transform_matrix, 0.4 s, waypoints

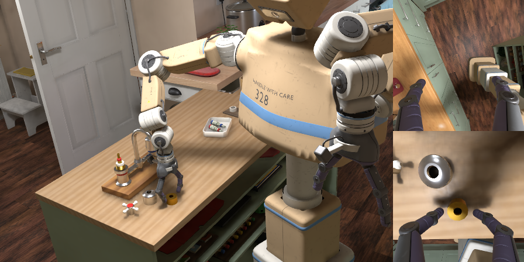R 273 -380 33, 0 0 -100, -97 -25 0, 57, tips 0 -37 145, 0 36 146. L 366 456 483, 2 0 -100, 0 -100 0, 126, tips 0 75 146, 0 -74 147. Base. Camera 968 905 1015, -49 -75 -45, -81 58 -10
right matrix: 0.247 -0.969 -0.004 0.273 -0.969 -0.247 -0.002 -0.380 0.001 0.004 -1.000 0.033; gripper: 0.057; thumb: 0.000 -0.037 0.145; index: 0.000 0.036 0.146
left matrix: 1.000 0.000 0.024 0.366 0.000 -1.000 0.000 0.456 0.024 0.000 -1.000 0.483; gripper: 0.126; thumb: 0.000 0.075 0.146; index: 0.000 -0.074 0.147
base: 0.000 0.000 0.000

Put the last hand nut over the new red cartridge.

right matrix: 0.247 -0.969 0.001 0.273 -0.969 -0.247 0.000 -0.380 0.000 -0.001 -1.000 0.024; index: 0.000 0.037 0.146
